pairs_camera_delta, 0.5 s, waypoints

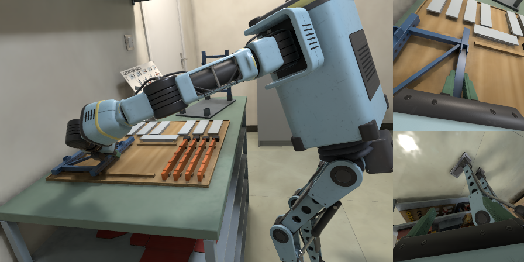R 676 266 1398, -37 93 2, 20 10 -97, 110. L -303 89 973, 24 38 89, 97 -2 -25, 18. Base. Camera 1271, -10 -93 -36

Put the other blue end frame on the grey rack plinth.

R: position x=+0 y=+0 z=+0 rotation rx=+0.0 ry=-0.1 rz=+0.1 | L: position x=+1 y=-44 z=-10 rotation rx=-1.9 ry=-0.3 rz=+4.1 grip=-18
